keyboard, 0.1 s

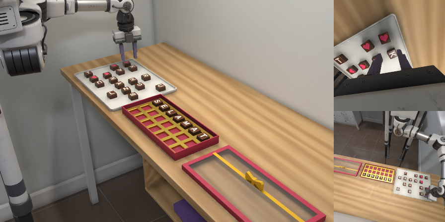R -188 643 1606, 1 100 0, 94 -1 34, 42. Base. Camera 706, -2 50 87, 100 4 0

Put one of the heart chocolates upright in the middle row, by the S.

> a4 f4 w10 q1
